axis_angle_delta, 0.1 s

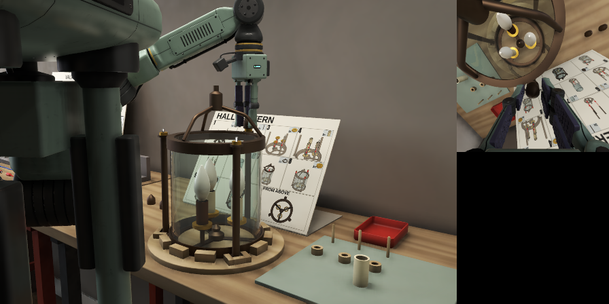R 594 -274 272, 0 -1 -100, 86 51 0, 31. Base. Camera -378 -348 367, 98 12 -18, 12 -99 0

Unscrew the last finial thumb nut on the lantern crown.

position: 0.0 0.0 0.0; gripper: 1.9
base: 0.0 0.0 0.0
